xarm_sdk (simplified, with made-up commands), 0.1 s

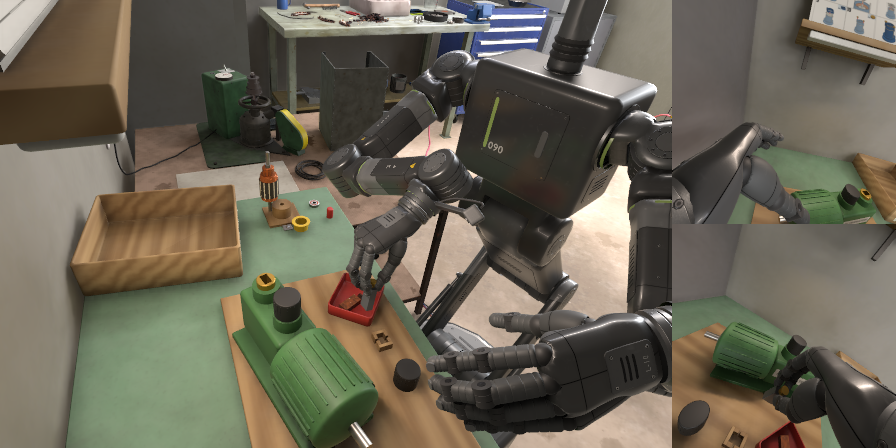R 462 29 167, 25 11 -96, 95 -23 22, 9, tips 15 35 124, 24 58 126, 6 59 125, -10 42 56, -22 42 51. L 566 267 350, 20 -79 -58, -97 -11 -20, 96, tips 15 12 123, 21 -106 124, 4 -106 125, -13 -107 122, -28 -104 102. Base. Camera 831 371 670, -51 -62 -60, -80 60 6
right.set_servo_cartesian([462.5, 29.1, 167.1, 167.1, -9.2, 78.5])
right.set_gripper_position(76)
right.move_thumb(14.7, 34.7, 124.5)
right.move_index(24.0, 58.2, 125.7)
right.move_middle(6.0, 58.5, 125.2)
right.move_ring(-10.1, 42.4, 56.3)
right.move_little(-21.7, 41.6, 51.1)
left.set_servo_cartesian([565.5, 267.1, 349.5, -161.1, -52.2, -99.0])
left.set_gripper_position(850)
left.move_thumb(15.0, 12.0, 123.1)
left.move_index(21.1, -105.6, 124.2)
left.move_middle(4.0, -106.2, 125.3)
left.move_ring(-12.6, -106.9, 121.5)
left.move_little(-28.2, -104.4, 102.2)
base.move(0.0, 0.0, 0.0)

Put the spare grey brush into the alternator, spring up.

right.set_servo_cartesian([485.3, 9.6, 212.7, 161.4, -13.0, 82.4])
right.set_gripper_position(0)
right.move_thumb(16.0, 46.7, 120.6)
right.move_index(22.9, 52.2, 123.8)
right.move_middle(5.7, 53.2, 122.7)
right.move_ring(-10.5, 42.2, 56.4)
right.move_little(-21.0, 40.7, 51.9)
left.set_servo_cartesian([565.6, 267.3, 349.4, -161.2, -52.2, -98.9])
base.move(-0.1, 0.0, 0.0)
